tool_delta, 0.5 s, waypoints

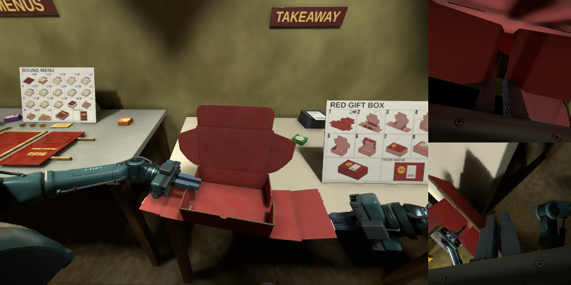R 300 412 233, -67 66 35, 40 71 -58, 6. L -55 380 335, 97 10 -21, 22 -1 98, 11. Base. Head 17 34. Camera 454, 0 56 83, 100 0 0

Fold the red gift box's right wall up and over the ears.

R476451488496486460527 L504500500500500500500
